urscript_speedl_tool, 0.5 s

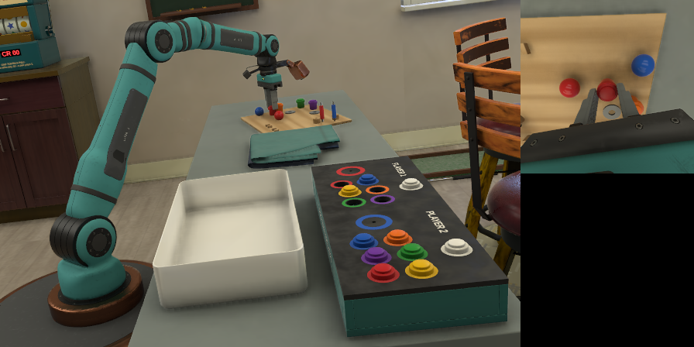R -8 446 2115, 0 100 0, -49 0 87, 33. Base. Camera 1238, -4 32 95, 99 12 0

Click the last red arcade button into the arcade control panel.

speedl(in_tool([0.061, -0.153, -0.118, 0.00, 0.01, -0.05]), a=5)
rq_move(254)
set_base([0.000, 0.000, 0.000])
